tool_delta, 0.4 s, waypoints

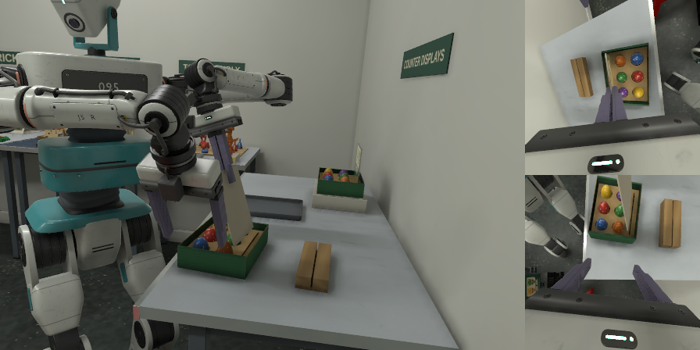R -113 278 644, 10 91 41, 97 0 -25, 100. L -70 224 864, 31 94 -16, -92 34 20, 2. Base. Camera 1200, 1 24 97, 100 -5 0

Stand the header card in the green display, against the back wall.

R500500500 L497491514500500500498 B500500500
